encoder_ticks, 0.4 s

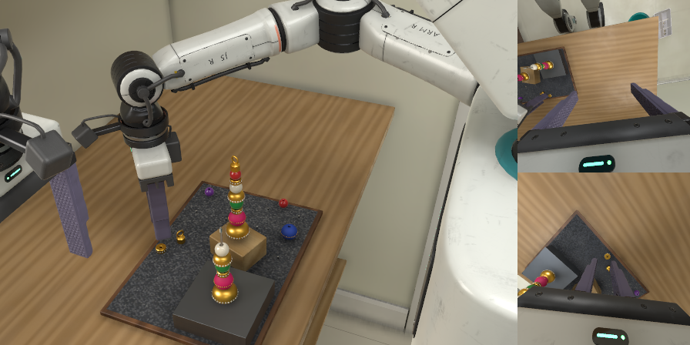R joints 98 24 -107 70 -78 80 3, 562 -156 80, -1 0 -100, 65 -76 0, 32. L joints 117 29 -100 82 -67 97 -127, 497 148 267, 0 0 -100, 0 100 0, 128. Torso joints 334. Base. Camera 147 403 692, 32 -73 -60, -92 -39 -1
3158,2318,830,2847,1157,2957,2088,32,3381,2374,909,2981,1286,3147,599,128,334,0,0,2048

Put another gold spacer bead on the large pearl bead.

3126,2307,826,2808,1143,2931,2052,32,3381,2373,909,2980,1286,3147,599,128,334,0,0,2048
